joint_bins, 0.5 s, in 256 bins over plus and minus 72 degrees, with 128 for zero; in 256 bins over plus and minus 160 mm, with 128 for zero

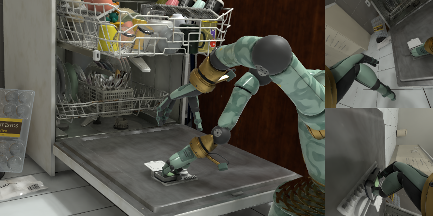R joints 104 -15 23 81 24 35 -90, 505 4 22, 56 -34 -76, 52 85 0, 12, tips 12 22 104, 13 55 105, 5 38 53. L joints 151 47 43 120 -89 -57 66, 407 178 234, 0 0 -100, -100 0 0, 81, tips 13 10 103, 18 -89 104, 3 -90 105. Torso joints 23. Camera -25 1237 550, 40 -88 -24, -90 -43 6

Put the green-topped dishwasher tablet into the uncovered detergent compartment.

143 134 138 141 138 128 116 112 128 118 127 127 135 128 128 127 131 128 128 128 128 128 128 128 255 128 128 128 128 128 128 128 128 128 127
